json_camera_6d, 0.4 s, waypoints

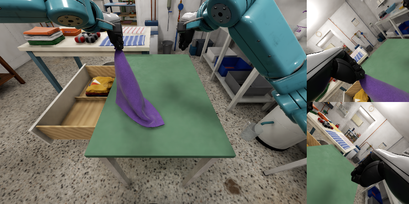R 107 -208 429, -5 38 92, -13 -92 37, 0, tips 14 38 124, 22 48 125, 4 49 124. L -123 -207 429, 5 38 93, -12 92 -37, 0, tips 15 -40 124, 21 -46 124, 6 -50 125. Base. Head 0 46. Camera 1296, 0 -70 -72
{"right": {"position": [0.107, -0.208, 0.429], "rotation": [-0.990, 0.102, -0.094, -0.130, -0.919, 0.373], "gripper": 0.000, "thumb": [0.014, 0.038, 0.124], "index": [0.022, 0.048, 0.125], "middle": [0.004, 0.049, 0.124]}, "left": {"position": [-0.123, -0.207, 0.429], "rotation": [0.991, 0.096, -0.094, -0.124, 0.922, -0.367], "gripper": 0.000, "thumb": [0.015, -0.040, 0.124], "index": [0.021, -0.046, 0.124], "middle": [0.006, -0.050, 0.125]}, "base": [0.000, 0.000, 0.000], "head": [0.002, 0.800]}

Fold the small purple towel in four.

{"right": {"position": [0.108, -0.202, 0.434], "rotation": [-0.988, 0.113, -0.107, -0.146, -0.912, 0.384], "gripper": 0.000, "thumb": [0.014, 0.035, 0.123], "index": [0.023, 0.056, 0.126], "middle": [0.004, 0.055, 0.125]}, "left": {"position": [-0.118, -0.197, 0.433], "rotation": [0.991, 0.095, -0.095, -0.124, 0.917, -0.379], "gripper": 0.000, "thumb": [0.019, -0.068, 0.111], "index": [0.018, -0.029, 0.116], "middle": [0.005, -0.040, 0.120]}, "base": [0.000, 0.000, 0.000], "head": [-0.001, 0.800]}
